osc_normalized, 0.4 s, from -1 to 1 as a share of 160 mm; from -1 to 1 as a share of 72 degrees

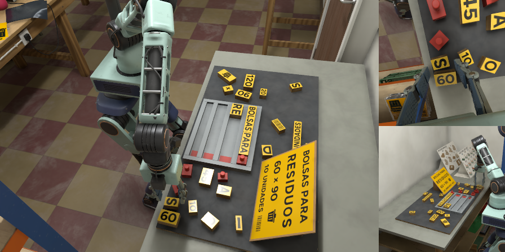R 324 -467 81, 1 1 -100, 99 11 1, 60. Base. Camera 558 -835 869, -24 61 -75, 96 28 -8

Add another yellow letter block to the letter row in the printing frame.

[-0.014, 0.006, -0.064, -0.004, 0.005, 0.000, 0.13, 0.000, 0.000, 0.000]
